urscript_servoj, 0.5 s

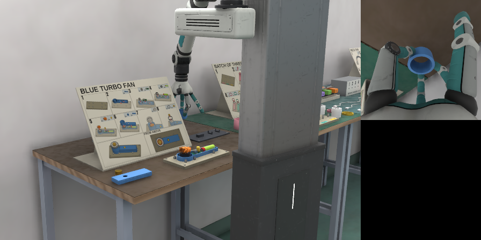R joints 18 88 55 0 37 -11, 667 -194 64, 1 0 -100, 99 -11 1, 53, tips 0 -32 146, 95 -31 143, 20 28 146, -20 29 146, -96 -31 142. Torso joints 969. Base. Camera -951 1024 518, 78 -58 -24, -60 -80 1
servoj([0.3097, 1.5292, 0.9518, 0.0005, 0.6516, -0.1963])
rq_move(170)
set_thumb([0.000, -0.032, 0.146])
set_index([0.095, -0.031, 0.143])
set_middle([0.020, 0.028, 0.146])
set_ring([-0.020, 0.029, 0.146])
set_little([-0.096, -0.031, 0.142])
set_torso([0.969])
set_base([0.000, 0.000, 0.0000])

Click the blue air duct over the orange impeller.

servoj([0.3575, 1.2405, 1.5395, 0.0017, 0.3568, -0.2449])
rq_move(194)
set_thumb([0.000, -0.007, 0.133])
set_index([0.094, -0.031, 0.143])
set_middle([0.007, 0.009, 0.136])
set_ring([-0.006, 0.009, 0.135])
